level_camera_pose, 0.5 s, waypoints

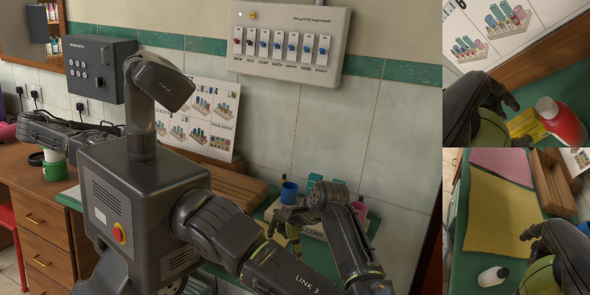R 179 589 782, 0 100 0, -47 0 88, 72, tips 15 -12 123, 15 105 123, 7 43 74, -10 40 66, -21 39 59. L -246 646 1372, 7 96 27, -26 28 -93, 21, tips 15 -21 124, 15 -70 125, 6 -44 74, -10 -41 66, -22 -39 59. Base. Camera 1559, 2 39 92, 100 -4 0
R545647446500600500453500588072t500500500i500500500m500500500r500500500l500500500 L438661593507596527474528407021t500500500i500500500m500500500r500500500l500500500 B500500500

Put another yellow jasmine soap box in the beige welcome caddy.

L438663593507596526474527407019t500496500i500502500m499500501r500501500l500499500
